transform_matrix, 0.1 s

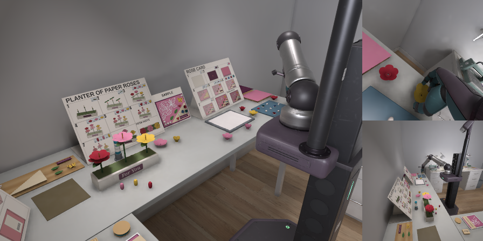R 388 -638 44, 0 -2 -100, 7 -100 2, 32, tips 15 14 125, 15 77 126, 7 43 71, -10 41 63, -21 40 57. Base. Camera -281 906 645, 67 -60 -44, -68 -74 -2
matrix: 0.998 0.068 -0.001 0.388 0.068 -0.997 -0.020 -0.638 -0.002 0.019 -1.000 0.044; gripper: 0.032; thumb: 0.015 0.014 0.125; index: 0.015 0.077 0.126; middle: 0.007 0.043 0.071; ring: -0.010 0.041 0.063; little: -0.021 0.040 0.057
base: 0.000 0.000 0.000

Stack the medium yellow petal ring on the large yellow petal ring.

matrix: 0.992 0.129 0.000 0.394 0.129 -0.991 -0.019 -0.569 -0.003 0.019 -1.000 0.058; gripper: 0.028; thumb: 0.015 0.016 0.125; index: 0.015 0.075 0.126; middle: 0.007 0.043 0.072; little: -0.021 0.040 0.058
